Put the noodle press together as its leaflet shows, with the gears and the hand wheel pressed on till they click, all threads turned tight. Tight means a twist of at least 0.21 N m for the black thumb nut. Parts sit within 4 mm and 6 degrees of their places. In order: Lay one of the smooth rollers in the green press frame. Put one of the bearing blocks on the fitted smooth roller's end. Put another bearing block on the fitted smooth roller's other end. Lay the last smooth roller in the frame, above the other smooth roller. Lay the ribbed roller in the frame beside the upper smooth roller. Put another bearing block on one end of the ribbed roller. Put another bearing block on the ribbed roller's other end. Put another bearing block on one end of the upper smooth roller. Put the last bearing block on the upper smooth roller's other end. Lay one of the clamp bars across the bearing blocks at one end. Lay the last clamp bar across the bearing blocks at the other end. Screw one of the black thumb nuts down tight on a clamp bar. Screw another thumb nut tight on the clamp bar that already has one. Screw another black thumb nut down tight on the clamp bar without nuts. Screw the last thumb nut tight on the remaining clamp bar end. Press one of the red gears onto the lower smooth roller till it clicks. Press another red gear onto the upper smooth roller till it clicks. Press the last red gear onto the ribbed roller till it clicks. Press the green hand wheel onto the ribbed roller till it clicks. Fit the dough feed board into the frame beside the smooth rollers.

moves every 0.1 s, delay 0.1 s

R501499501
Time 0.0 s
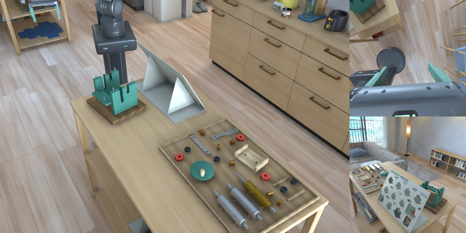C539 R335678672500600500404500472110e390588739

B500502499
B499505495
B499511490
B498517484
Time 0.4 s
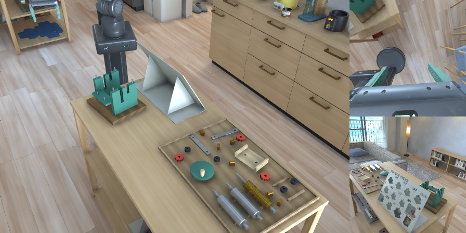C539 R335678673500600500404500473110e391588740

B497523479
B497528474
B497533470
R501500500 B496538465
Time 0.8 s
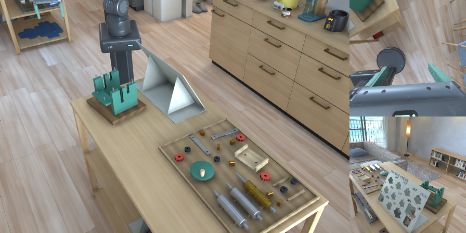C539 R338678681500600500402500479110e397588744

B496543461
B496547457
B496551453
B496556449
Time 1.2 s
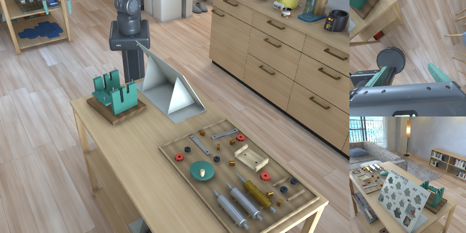C539 R346678696500600500400500492110e411588751

B495559446
B495562443
B495565440
B495568438
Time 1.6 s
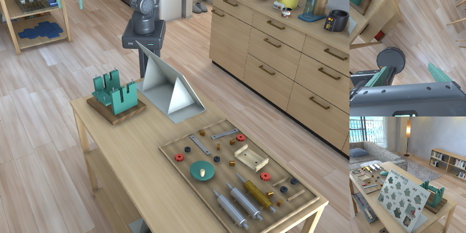C539 R358678715500600500400500509110e431588757

B495570436
B496571434
B496572433
B495573433
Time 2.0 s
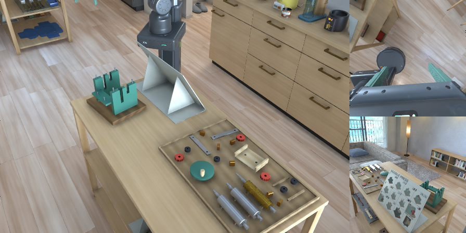C539 R376678733500600500404500528110e455588760

B495574433
B495574433
B495573433
B495572434
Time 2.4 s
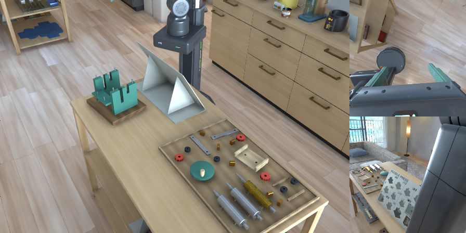C539 R399678748500600500412500547110e482588758

B495570435
B495569437
B496567439
B496564441
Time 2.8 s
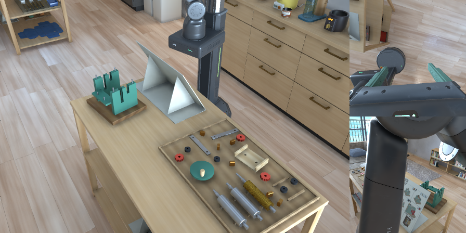C539 R422678758500600500423500564110e506588752

B495560444
B495557448
B496553451
B496549455
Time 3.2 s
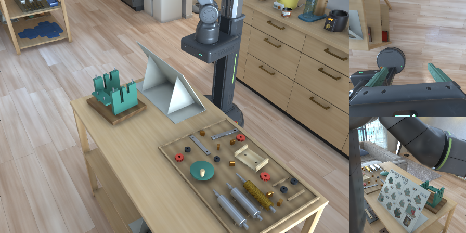C539 R444678763500600500435500576110e526588742

B496545459
B496541463
B496536467
B497530472
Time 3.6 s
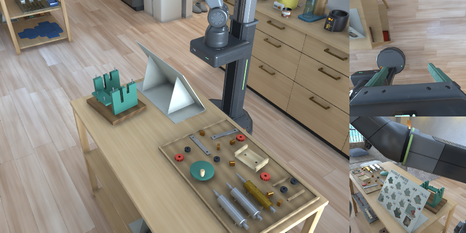C539 R460678763500600500444500583110e539588733

B498525477
B498519482
B498514487
B499509492
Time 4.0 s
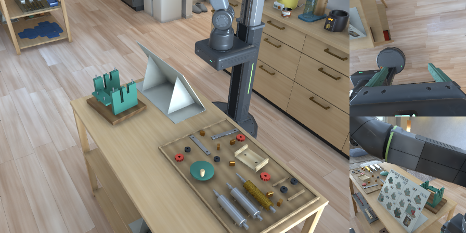C539 R468678763500600500450500587110e546588727

hold
hold
hold
hold
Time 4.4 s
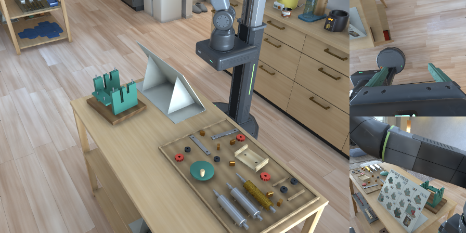C539 R469678763500600500451500587110e548588725

hold
B500501500
B501506500
B502515501
B503525502
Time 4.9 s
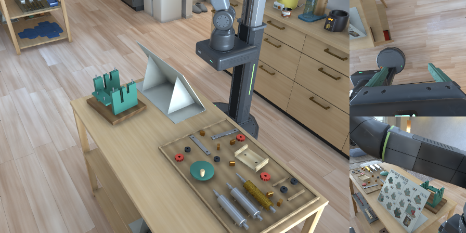C539 R469678763500600500451501587110e548588725

B505535503
B506544503
B507551503
B508557504
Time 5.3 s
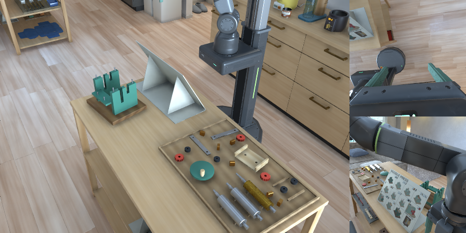C539 R475678748500600500450500587110e554588711

B508561504
B508565504
B509567505
B509567505
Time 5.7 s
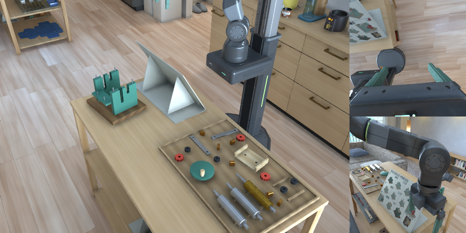C539 R483678725500600500449500586110e564588686

B509566505
B509563504
B508558504
B507552504
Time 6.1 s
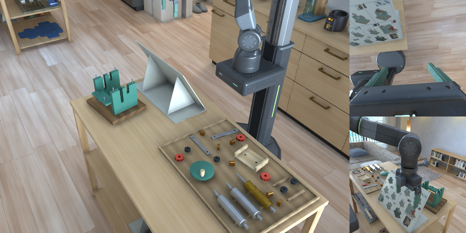C539 R496678693500600500448500585110e575588658

B506546503
B505538502
B504528502
B502518502
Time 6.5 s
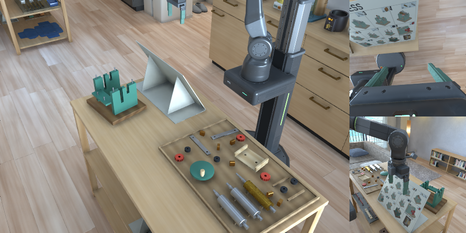C539 R504678673500600500447500585110e583588639

B501508501
hold
hold
hold
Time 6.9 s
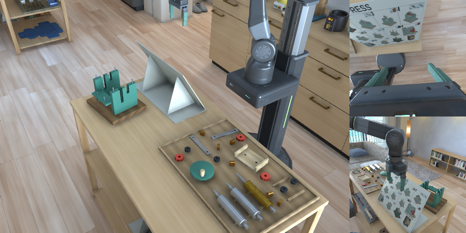C539 R506678668500600500447500585110e585588635

hold
R505502487500499500500
R508505473501497500500
R513508457501495501500
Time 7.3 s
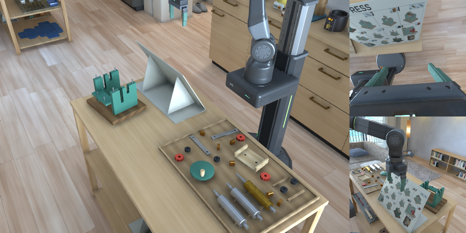C539 R506679667500600500446501584110e586588634

R517511446501493501460
R519513440501492501460
R519514438501492501460
R519514438501492501500
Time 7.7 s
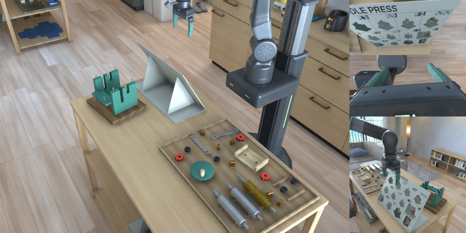C539 R512684645499600502438498579110e595586629

R518514437500492501500
R518514437500492501460
R518514437500491501473
R517515437500491501500
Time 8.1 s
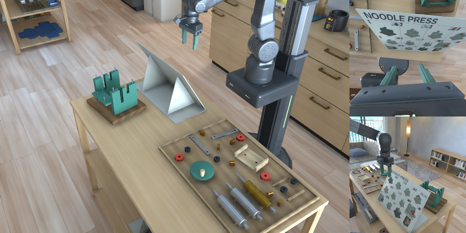C539 R520690618497600504429495571049e601585626

R517515437500491501500
R517516437500490501500
R516516437500490501500
R515516437500490501500
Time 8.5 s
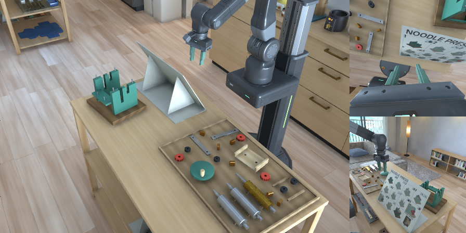C539 R528696591494600505420492560043e600586621

R515516437499489502500
R515517437499488502500
R515517437500488502500
R515517437500488502500
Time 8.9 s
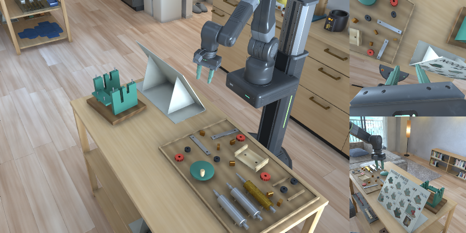C539 R535704564491599505412490546043e595588608

R514518437500488502500
R513518437500488502500
R513519437500487502500
R513519437500486502500
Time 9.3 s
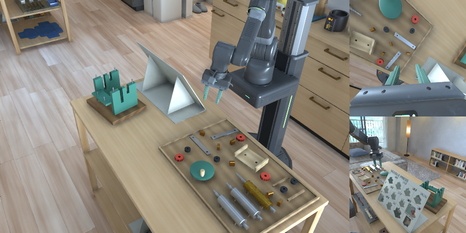C539 R541711537487599505405486529043e592594590

R512519438499486502500
R512520438499486502500
R511520437499485503500
R511520437499484503500
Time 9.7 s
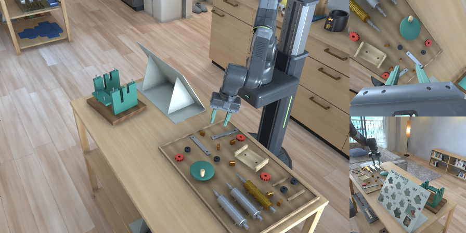C539 R547720509483599502402483509043e592604570

R510520438499484503500
R509521438499483503500
R509522437499483503500
R509522438499483504500
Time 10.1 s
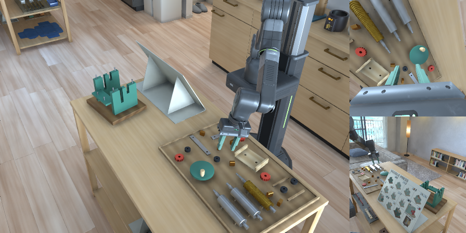C539 R552729482479598497403479485043e594619553

R509522439498483504500
R508521442498483503500
R507521445498484502500
R504518456498487502500
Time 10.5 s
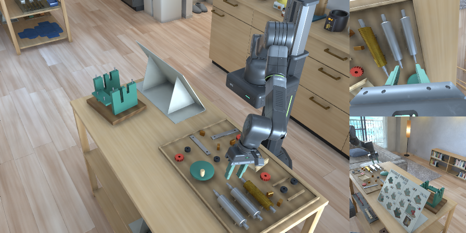C539 R556739455476597491411474462043e597638537

R503515468498490502500
R501511481498494501500
R499509490
hold
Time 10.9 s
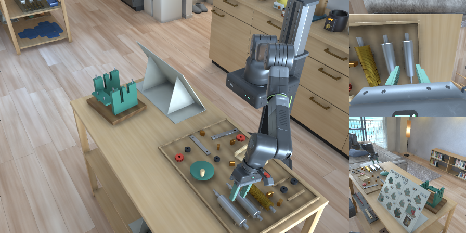C539 R558746440476596485419472449043e598653530

hold
hold
R500499501
hold
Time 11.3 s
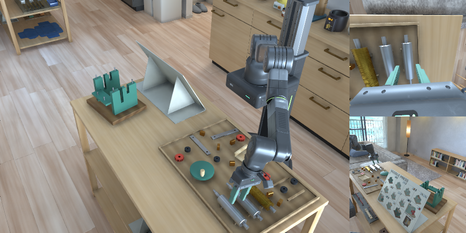C539 R558747439476596485419471449043e598655529

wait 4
R500498502
hold
R500498502
hold
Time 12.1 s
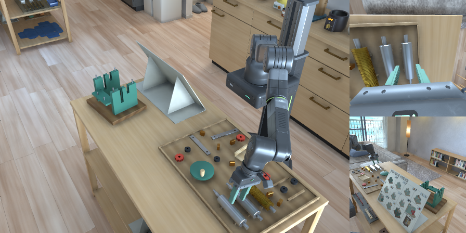C539 R557747439476596485419471449043e598654529

hold
R498506501500499501500
R495514500
R493519499
R494519498
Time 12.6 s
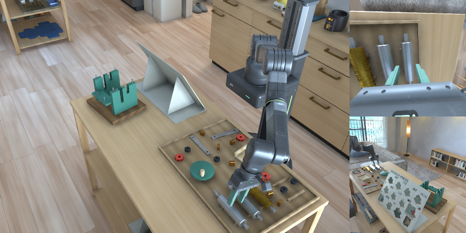C539 R556751439475596485419471449043e597657528

R496516498
R497512499
R497508500
R498507501
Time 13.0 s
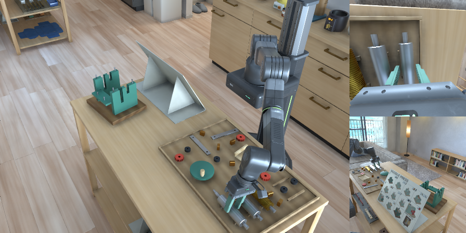C539 R554758438475596485419471449043e596663526

hold
R500500501
R500499501499500500479
R500499501
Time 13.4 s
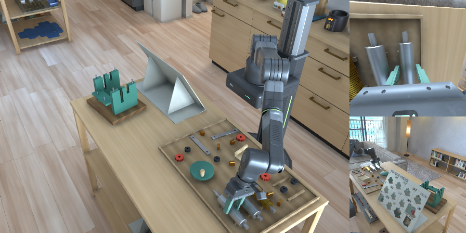C539 R554760438475596484419470449043e595665526

hold
hold
hold
hold
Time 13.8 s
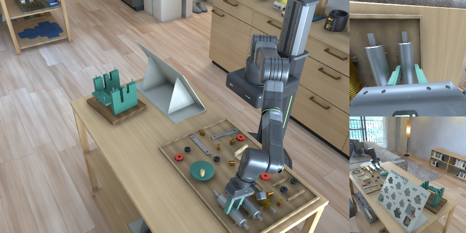C539 R553760437475595484419470449035e595664526

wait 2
R499487503
R496475507500499500500
R485462518499499501500
R475456531
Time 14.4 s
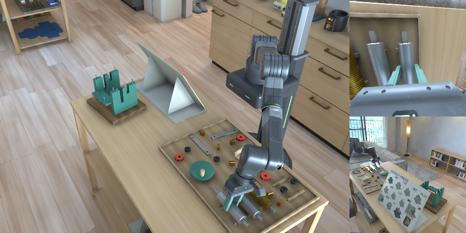C539 R552755439475596484420471448035e595661527

R468460540499499501500
R465466543499498502500
R463472545499499502500
R462473547499499502500
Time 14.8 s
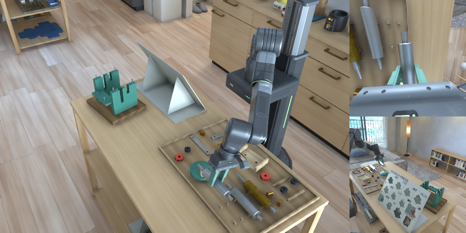C539 R537741456474595482421468447035e588640538

R461474548499499502500
R461475549499499502500
R461477549499499502500
R461478549499499502500
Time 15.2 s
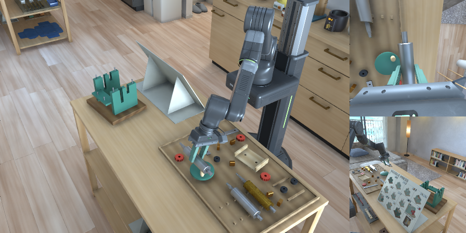C539 R520732477472594480423466446035e580626550

R461479549498499502500
R461480550498499502500
R461481551499499502500
R461482551499498502500
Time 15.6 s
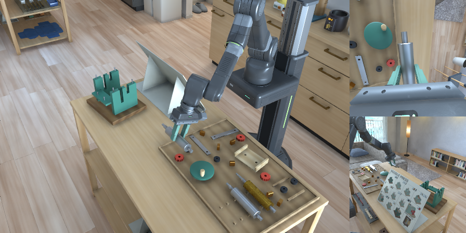C539 R502724498470593478425463445035e572616564

R461483551498498503500
R461484552
R461485552498499502500
R461487552498499503500
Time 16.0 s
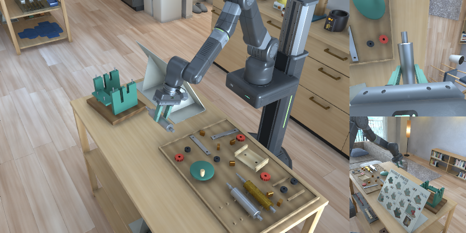C539 R485719520468591475428460444035e565610576

R461488552498499503500
R462489552499499503500
R462490552498499503500
R462492552498499503500
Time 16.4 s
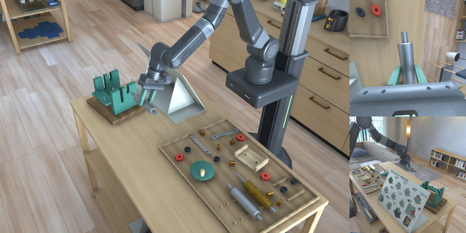C539 R467716542465590472430456444035e557608588

R462493553498499503500
R462494553498499503500
R463495553498499503500
R463496552498499503500
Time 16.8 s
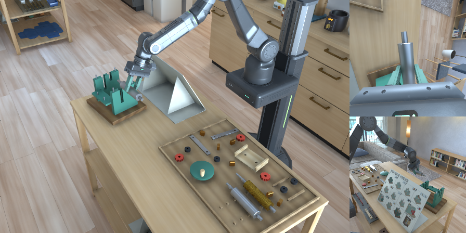C539 R450715565463587469433451444035e548610599

R464497552498499503500
R464498551498499503500
R466500549498499503500
R469502546498499503500
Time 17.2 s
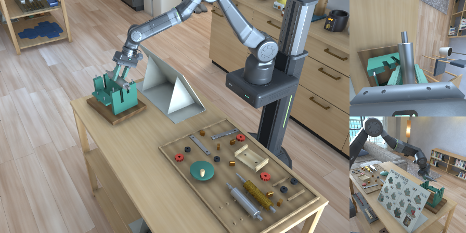C539 R433715587460585465436447444035e538615610

R476504536498500503500
R483504526
R492505513
R499505504
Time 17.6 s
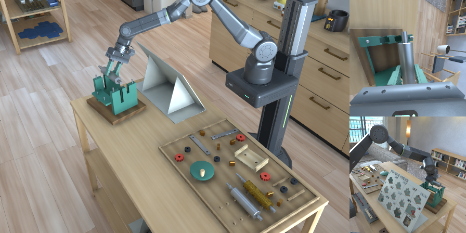C539 R422719602458583464438445444035e529622618

R502502500
hold
hold
hold
R502496500499499501500
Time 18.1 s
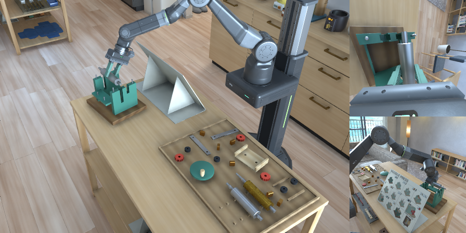C539 R422721602458583464438445445035e528624619

hold
hold
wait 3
R502500497499500500500
R502504495498501500500
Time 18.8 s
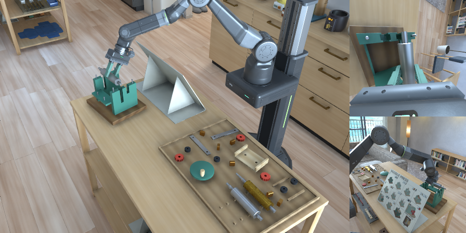C539 R422721602458583463438444444035e527624619

R502507496
R502507499
R502509501
R502511501
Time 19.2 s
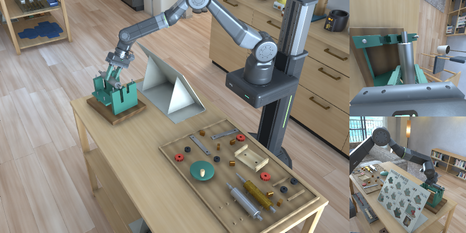C539 R422726600458583462438444446035e526626618

R502516500
R502520500
R502523500
R501521500
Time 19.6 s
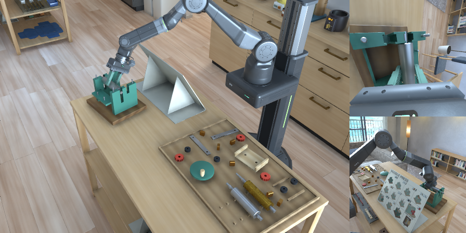C539 R422734601458583462438444446035e523630618

R501516500
R502510500
R502506500
R502505500
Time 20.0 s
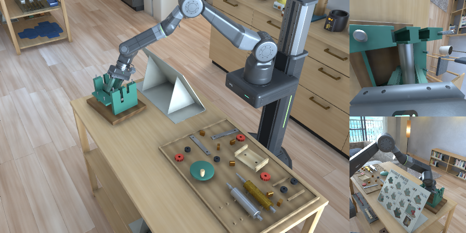C539 R422743601459583462438444445035e520635618

hold
hold
hold
R501498499500500500510
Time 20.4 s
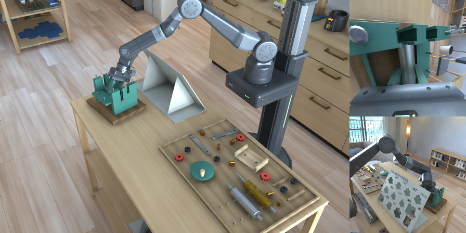C539 R422746601458583462438444445035e519636618

hold
hold
hold
hold
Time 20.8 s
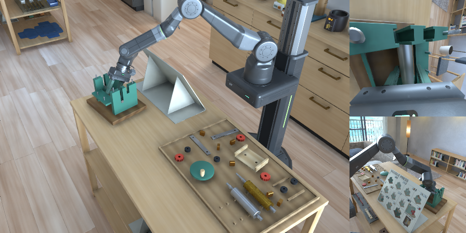C539 R422745600458583462438444445045e519637618

hold
hold
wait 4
R502499499
R502499498
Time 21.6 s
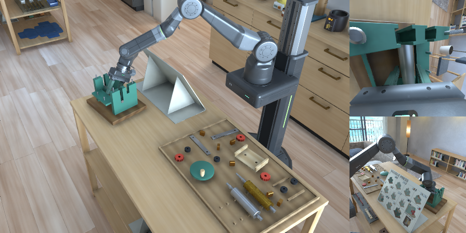C539 R422746600459583462438444445045e519637618

R502499498
hold
hold
R506488504
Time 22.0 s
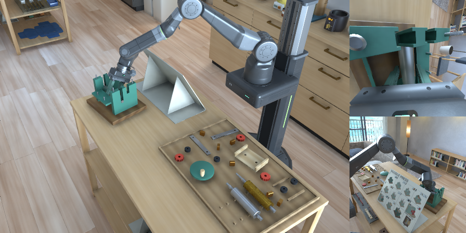C539 R422746600459583462438444445045e519637617

R510476507
R509462507
R506455503
R507451497501499499500
